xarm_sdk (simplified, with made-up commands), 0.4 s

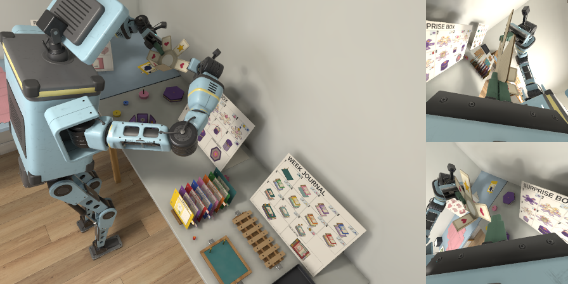R 553 -114 443, 19 78 -60, 75 -51 -42, 0. L 507 91 417, -2 -99 -16, -69 -10 71, 1. Base. Camera -119 -1046 1267, 46 49 -74, 82 -56 13
right.set_servo_cartesian([552.8, -114.3, 442.8, -144.8, -42.5, 30.1])
right.set_gripper_position(0)
left.set_servo_cartesian([506.7, 90.6, 416.9, 102.8, -43.0, -10.1])
left.set_gripper_position(8)
base.move(0.0, 0.0, 0.0)

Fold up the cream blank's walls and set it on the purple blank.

right.set_servo_cartesian([540.3, -71.4, 436.4, -145.5, -42.5, 31.1])
right.set_gripper_position(1)
left.set_servo_cartesian([507.0, 91.2, 416.5, 102.6, -42.9, -10.0])
left.set_gripper_position(2)
base.move(-0.1, -0.1, 0.0)
